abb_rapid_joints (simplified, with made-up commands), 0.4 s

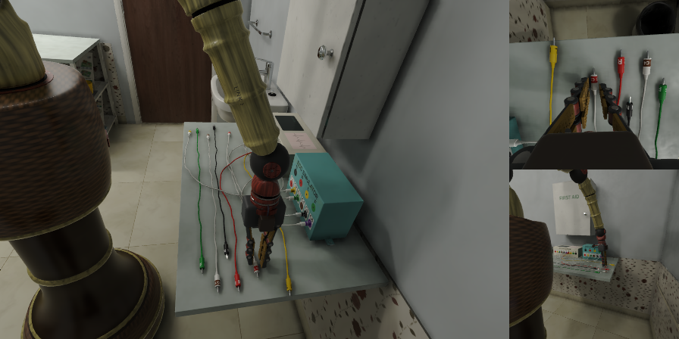R joints 44 49 39 65 -18 24 82, 464 -467 34, -5 -13 -99, -94 34 0, 19. Torso joints 381. Base. Camera 207 -769 604, 46 66 -60, 86 -50 11
MoveAbsJ [44.0,49.0,39.5,64.8,-17.8,24.5,82.0], v10, fine, tool0;
g_MoveTo 18.6;
Set_torso [380.7];
Set_base [0.0,0.0,0.0];

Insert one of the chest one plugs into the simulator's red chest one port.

MoveAbsJ [44.0,50.4,39.7,63.8,-18.2,23.7,82.4], v40, fine, tool0;
